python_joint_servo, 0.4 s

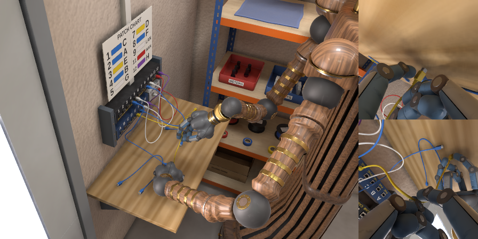R joints -31 20 -32 111 -23 -100 -55, 554 230 235, 66 10 -75, -28 95 -12, 0, tips 0 21 147, 9 0 178, 0 -24 106, -9 0 178. L joints 77 64 -121 89 -58 43 82, 583 270 31, 16 -76 -63, -1 64 -77, 0, tips 0 -21 146, 19 0 179, 0 24 104, -20 0 178. Torso joints 483. Base. Camera 266 1226 1254, 22 -72 -66, -94 -34 5
right.servo_j([-0.533, 0.346, -0.557, 1.933, -0.404, -1.752, -0.963])
right.gripper.move(0.000)
right.move_thumb(0.000, 0.021, 0.147)
right.move_index(0.009, 0.000, 0.178)
right.move_middle(0.000, -0.024, 0.106)
right.move_ring(-0.009, 0.000, 0.178)
left.servo_j([1.339, 1.115, -2.118, 1.560, -1.011, 0.747, 1.429])
left.gripper.move(0.000)
left.move_thumb(0.000, -0.021, 0.146)
left.move_index(0.019, 0.000, 0.179)
left.move_middle(0.000, 0.024, 0.104)
left.move_ring(-0.020, 0.000, 0.178)
torso.move(0.483)
base.move(0.000, 0.000, 0.000)

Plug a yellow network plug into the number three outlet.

right.move_thumb(0.000, 0.026, 0.139)
right.move_index(0.007, 0.000, 0.177)
right.move_middle(0.000, -0.026, 0.111)
right.move_ring(-0.007, 0.000, 0.178)
left.servo_j([1.341, 1.111, -2.122, 1.563, -1.016, 0.733, 1.430])
left.move_thumb(0.000, -0.026, 0.142)
left.move_middle(0.000, 0.025, 0.111)
